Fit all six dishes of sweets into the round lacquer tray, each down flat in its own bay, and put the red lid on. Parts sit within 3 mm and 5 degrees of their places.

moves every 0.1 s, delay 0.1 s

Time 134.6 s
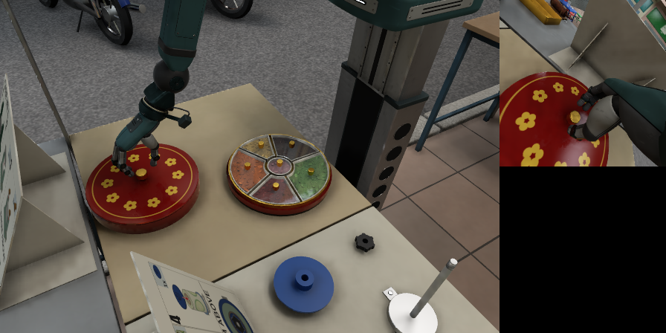C544 R439653407501600500411501454042t515518624i524575625m506576626e497520440

hold
hold
hold
R500501500
R500503500
R501505500500500501500
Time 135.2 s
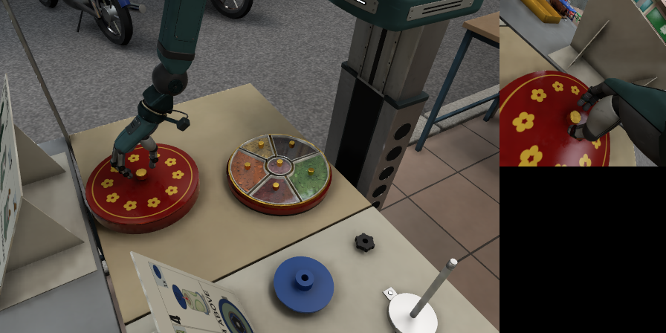C544 R439654407500600500411500455042t515518624i524575625m506576626e496522440

R501506500
R501506500
R500506500
R500506500
R500506500500500500500
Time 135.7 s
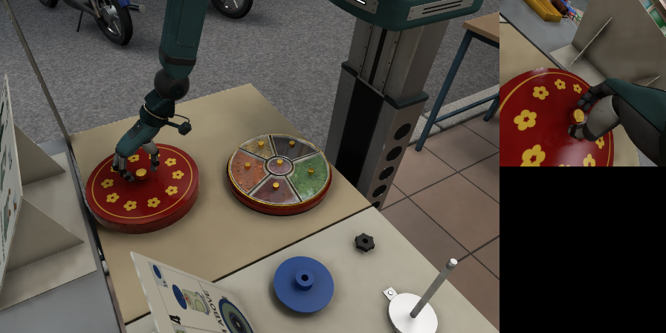C544 R439658407499600500411499454042t515518624i524575625m506576626e496525440

R500506500t500505500i500495500m500495500
R500505500
R500503500i500495500m500495500
Rt500504500i500495500m500494500
Ri500495500m500494500
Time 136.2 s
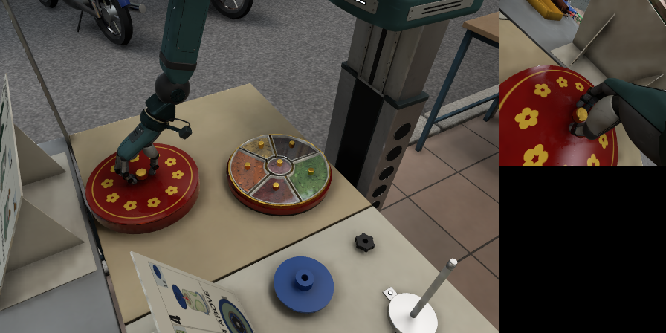C544 R439660407499600500411499454033t515523624i524570625m506571626e496527440

Rt500503500i500495500m500494500
Rt500503500i500495500m500494500
Rt500504501i500494500m500499500
Rt500504500i500494500
Rt500507499i499496499m500495498
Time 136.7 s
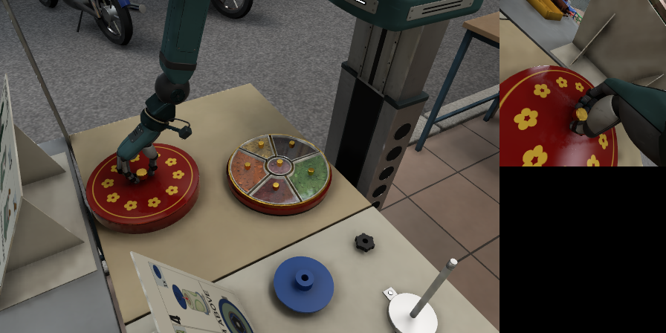C544 R439660407499600500411499454023t515526625i524564626m506564626e496527440

Rt501516495i498492497m500490496
Rt501517494i498491496m500489495
Rt502519494i498489497m500488496
R500494500
R500484500
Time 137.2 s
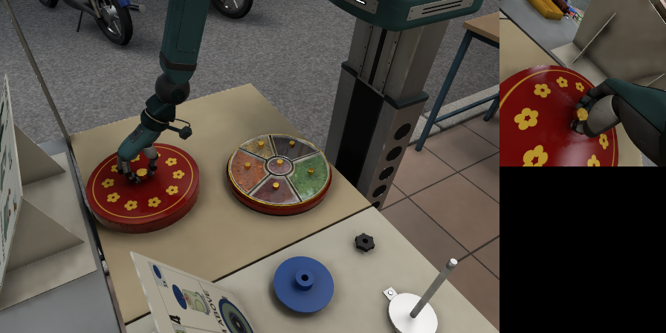C544 R439660407500600500411500454020t515528624i524562626m506563625e496527440

R502472500t501521494
R508463501t501522493i499489496m499488495
R519464503500499500500t502525492i498488496m499487495
R533472505500498500500t502527491i498487495m499486494
R545483506500496500500
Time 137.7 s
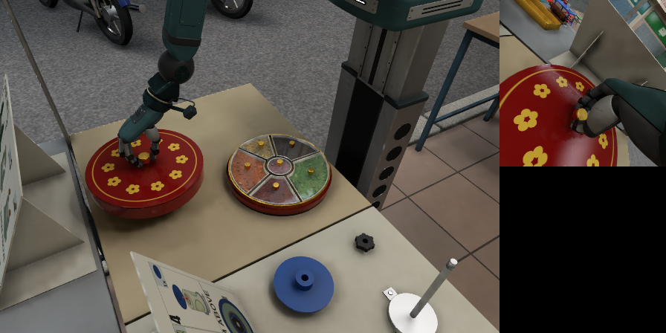C544 R444646408499600500411499453019t515528624i524561626m506562626e498514441

R553492507500496500500
R557497508500495500500
R558500508500495499500
R558500508501494499500
R558500508500494499500
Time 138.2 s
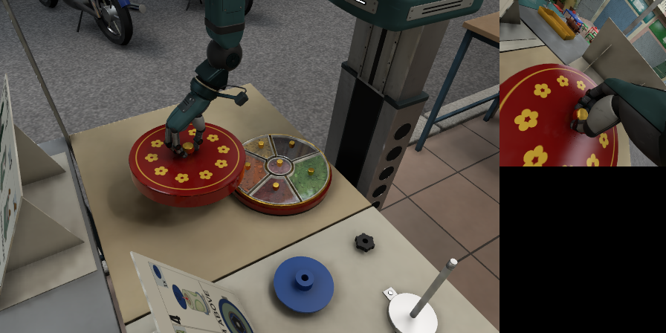C544 R472643412499600499415499447018t515528624i524561625m506561626e503503437

R558500507500493500500
R558500508500493500500
R558500508500492499500
R558500507500491499500
R557500507500490499500
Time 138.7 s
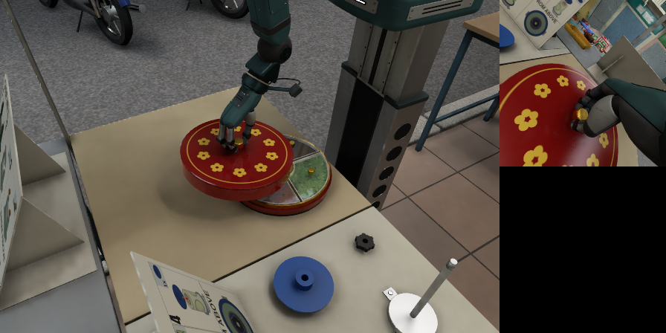C544 R501643416499600499423498436018t515528624i524561625m506561626e509503429

R553500507500490499500
R546501506500491499500
R534501504500492500500
R521501502500495500500
R510500500
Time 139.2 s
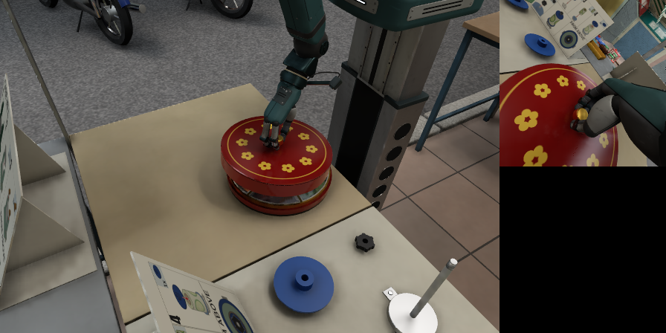C544 R523643419498600499434498425018t515528624i524561625m506561626e516509418

hold
hold
hold
R500500500501500499500
R500502500
R500504499502499499500
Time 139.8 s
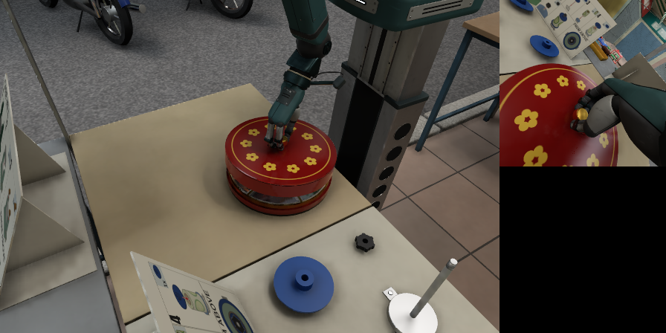C544 R525644419500600500435500424018t515528624i524561625m506561626e518510417

R500505499502499499500
R500504499502500498500
R499504500502500498500
R499504500502499499500
R499504500502499499500
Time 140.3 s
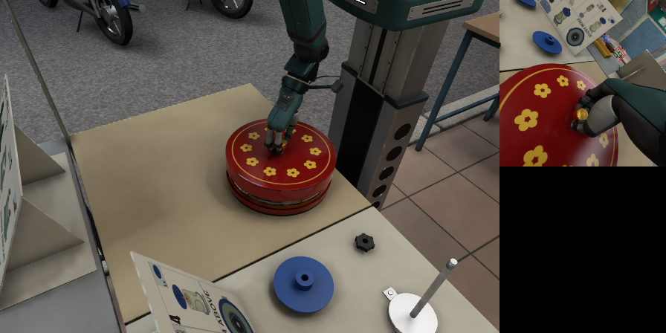C544 R524646419502600504435504424018t515528624i524561625m506561626e518510417

R500504499502500498500
R500504499502500498500
R500504499
R500504500
R500504500501500500500
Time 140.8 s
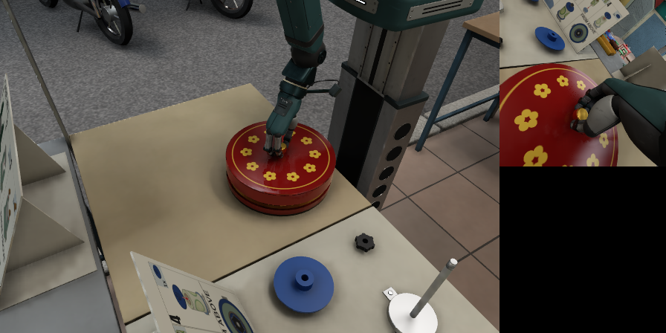C544 R524649418504600506436508424018t515528624i524561625m506561626e518511416

R500504501t504527490
R500505500
R500505500500500500500
R500504500
R500504501
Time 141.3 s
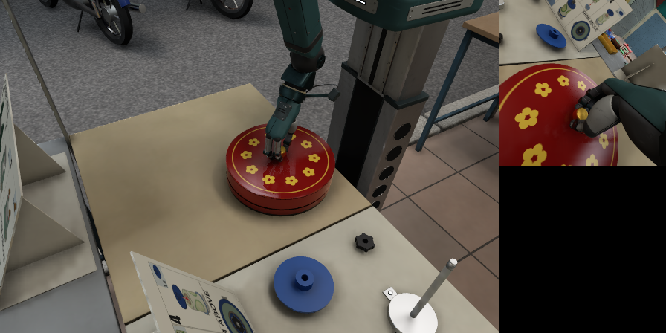C544 R524652418505600507436508424018t516528624i524561625m506561626e517514416

R500505500
R500505500
R500503500
R500499500
hold
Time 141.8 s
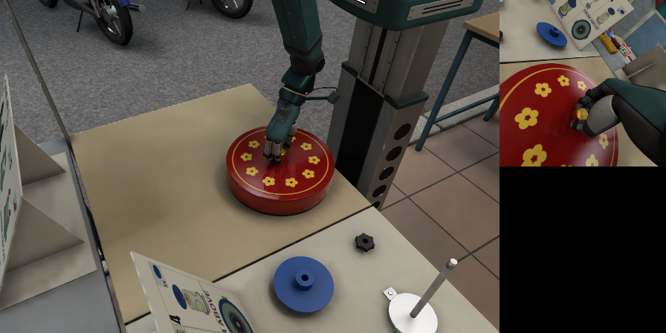C544 R524654419504600507436508424018t516528624i524561625m506561626e517516415

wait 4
R500500500t501518495i498492498m500492497
Rt500504499i500498499m500498499
Rt500498500i500502500m500502500
Rt500497500i500504500m500504500
Rt500496500i500505500m500505500
hold
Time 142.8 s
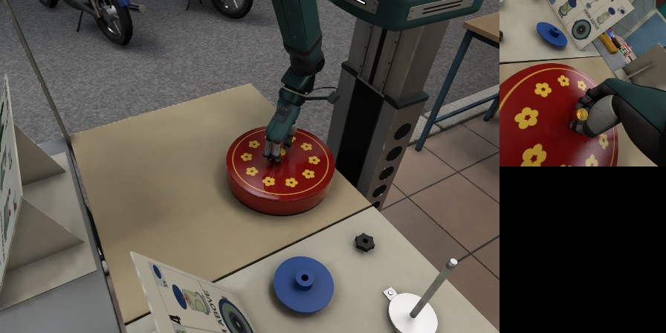C544 R525654418505600507436508424022t516526624i524563625m506563626e517516415

Ri500503500m500503500
Rt501500500i500503500m500502500
Rm500502500
Rt500501500
hold
Ri500501501m500501501
hold
R500499500
R500495500e500495500
